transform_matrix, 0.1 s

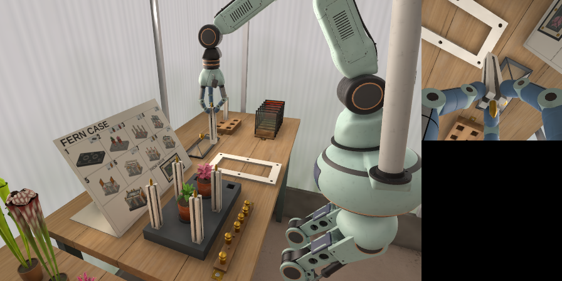R 448 71 231, 1 -2 -100, 100 0 1, 21, tips 0 -16 146, 17 10 146, -17 10 146. Base. Camera 99 879 504, 37 -83 -42, -92 -40 -2
matrix: 0.002 1.000 0.009 0.448 1.000 -0.002 -0.021 0.071 -0.021 0.009 -1.000 0.231; gripper: 0.021; thumb: 0.000 -0.016 0.146; index: 0.017 0.010 0.146; middle: -0.017 0.010 0.146
base: 0.000 0.000 0.000

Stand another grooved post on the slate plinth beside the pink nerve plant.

matrix: 0.002 1.000 0.007 0.443 1.000 -0.001 -0.014 0.125 -0.014 0.007 -1.000 0.232; gripper: 0.006; thumb: 0.000 -0.013 0.144; index: 0.010 0.007 0.144; middle: -0.010 0.007 0.143
